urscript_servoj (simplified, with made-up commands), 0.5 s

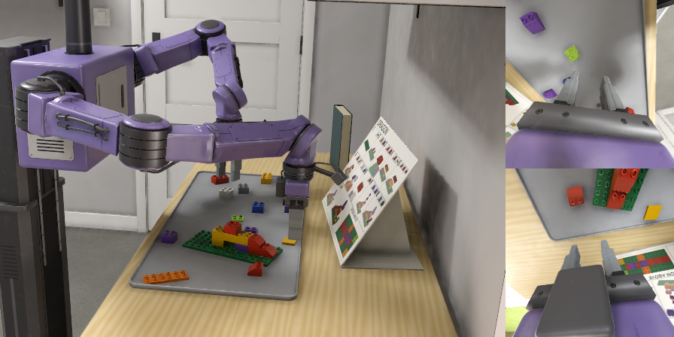R joints 85 31 90 72 -60 -104 -108, 602 -168 112, 0 1 -100, -5 100 1, 42. L joints 115 45 57 126 74 81 -70, 391 143 122, 0 0 -100, -86 51 0, 42. Torso joints 702. Base. Camera 688 -1427 655, -14 94 -31, 99 15 3
right: servoj([1.4835, 0.5374, 1.5696, 1.2621, -1.0544, -1.8145, -1.8913])
right: rq_move(141)
left: servoj([2.0150, 0.7935, 1.0015, 2.1942, 1.2857, 1.4221, -1.2194])
left: rq_move(142)
set_torso([0.702])
set_base([0.000, 0.000, 0.0000])

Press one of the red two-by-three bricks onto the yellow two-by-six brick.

right: servoj([1.4836, 0.5377, 1.5693, 1.2630, -1.0550, -1.8145, -1.8906])
left: servoj([2.2651, 1.3226, 0.6516, 2.3594, 1.0622, 1.5503, -1.7358])
set_base([0.000, 0.000, 0.0003])
